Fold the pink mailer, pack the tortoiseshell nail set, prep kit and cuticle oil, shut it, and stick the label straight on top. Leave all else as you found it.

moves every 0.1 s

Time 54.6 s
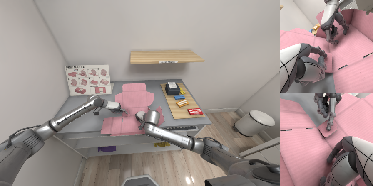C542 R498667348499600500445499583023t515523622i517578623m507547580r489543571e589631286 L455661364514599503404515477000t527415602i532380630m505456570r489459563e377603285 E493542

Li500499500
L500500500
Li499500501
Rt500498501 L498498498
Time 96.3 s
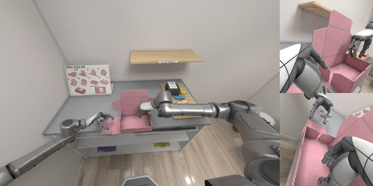C542 R504644346500600499406501535033t515526634i526575635m507575635r489544571e613587312 L444648335578562490466529411037t513486634i516413636m507453580r489456571e360608243 E493542

R479515501501519500500 L488501488513509512500
R484525499501519500500 L488501487513509512500
R489534498501519500500 L488501488513509512500
R493537498501516500500 L490501488513509512500
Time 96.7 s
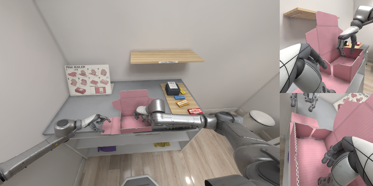C542 R498655346500600499419501559033t515526634i526575635m507575635r489544571e604604308 L439649331565576494449538423037t513486634i516413636m507453580r489456571e357604241 E493542

R496535498501512500500 L490501488513509513500
R498529498500507500500e491520488 L490502489513508513500
R500523498e495511493 L490502489513508513500
R501513499 L491503489513508512500
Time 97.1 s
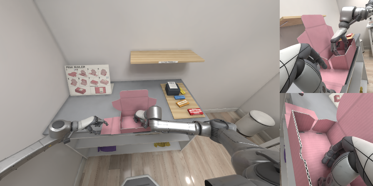C542 R497664346500600499424501565033t514525634i526575635m507574635r489544571e600613303 L434650327552586502436540435037t513486634i516413636m507453580r489456571e354599238 E493542

L492503489513507513500
R502508499i500501501m500501501 L494504490514506513500
L494505491514506513500e497496488
Rm500502501 L494505491514506513500e500501486
